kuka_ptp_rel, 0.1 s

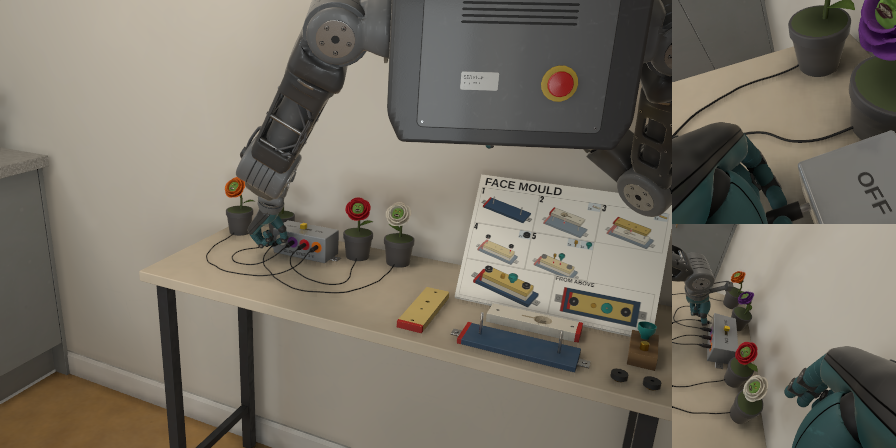R joints 28 17 -44 132 24 -101 25, 391 -1 383, 0 0 -100, 81 59 -1, 96, tips 15 -12 123, 21 106 124, 4 106 125, -13 107 122. L joints 21 27 -12 54 18 -53 80, 580 459 31, 20 -41 -89, -28 -90 34, 0, tips 17 -35 106, 19 -56 108, 7 -44 66, -10 -42 58. Torso joints 548. Camera -984 142 661, 94 10 -33, 11 -99 2

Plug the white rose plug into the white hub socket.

L: GRIP(0.3)
L: SET_thumb({thumb_x 1.1, thumb_y -3.2, thumb_z -3.0})
L: SET_index({index_x 1.1, index_y 2.4, index_z -2.3})
L: SET_middle({middle_x 0.0, middle_y -1.0, middle_z -2.4})
L: SET_ring({ring_x 0.0, ring_y -1.0, ring_z -1.1})
